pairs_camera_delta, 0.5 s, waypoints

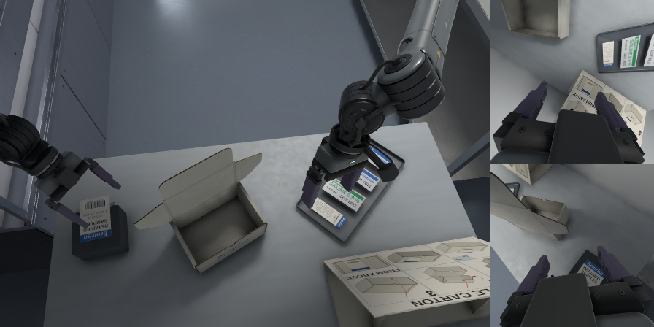R -324 87 771, 55 64 54, -51 76 -39, 94. L 170 57 715, -10 71 70, 87 -28 41, 94. Base. Camera 1792, 0 -45 -89

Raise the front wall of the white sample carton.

R: position x=+1 y=+0 z=+0 rotation rx=-0.2 ry=+0.0 rz=-0.1 | L: position x=-13 y=+4 z=+0 rotation rx=+1.7 ry=-12.9 rz=-6.9 grip=-40 | base forward=+0 left=+1 turn_left=-0.1
